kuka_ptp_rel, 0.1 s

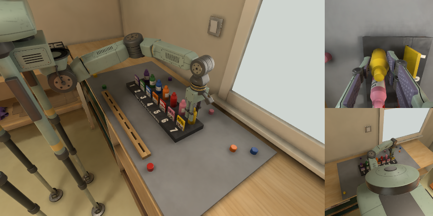R joints 1 105 94 77 75 90 13, 686 -383 91, 0 0 -100, -100 0 0, 33. Torso joints 619. Base. Camera 242 -784 606, 43 64 -64, 84 -54 2

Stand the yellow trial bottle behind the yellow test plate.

GRIP(28.1)
